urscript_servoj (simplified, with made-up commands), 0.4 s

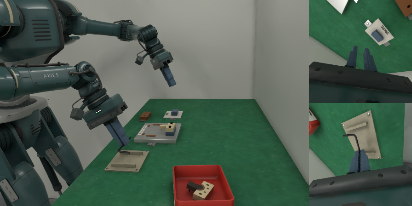R joints 45 57 -73 126 32 -73 -12, 418 -202 52, 48 5 -88, -87 13 -47, 3. L joints 78 52 -87 114 -121 75 -86, 499 201 144, 42 -3 -91, -44 87 -23, 18. Torso joints 416. Base. Camera 654 -930 336, -19 95 -23, 98 19 -4
right: servoj([0.7788, 0.9972, -1.2696, 2.2050, 0.5637, -1.2795, -0.2148])
right: rq_move(248)
left: servoj([1.3580, 0.9092, -1.5110, 1.9875, -2.1181, 1.3016, -1.4934])
left: rq_move(214)
set_torso([0.416])
set_base([0.000, 0.000, 0.0000])

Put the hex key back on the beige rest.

right: servoj([0.7921, 1.0009, -1.3446, 2.1959, 0.4973, -1.2783, -0.2900])
right: rq_move(255)
left: servoj([1.3587, 0.9093, -1.5106, 1.9879, -2.1173, 1.3024, -1.4935])
